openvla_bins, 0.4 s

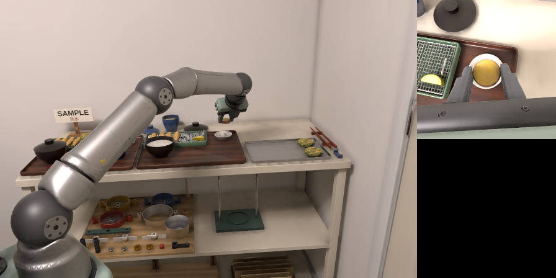R 68 -79 1318, -17 46 87, 95 -15 27, 38. Base. Camera 1333, -4 -93 -37

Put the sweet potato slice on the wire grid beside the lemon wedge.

81 125 141 126 77 107 86 128 128 128
